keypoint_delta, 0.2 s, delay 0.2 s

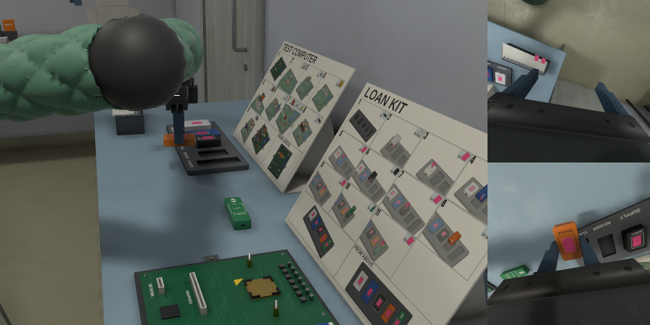R -148 370 1126, 0 100 0, -6 0 100, 39. L -529 109 1685, 0 100 0, -41 0 91, 110. Camera 466, 0 36 93, 100 0 0

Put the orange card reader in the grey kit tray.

R562510576506500510492500493 L500499499
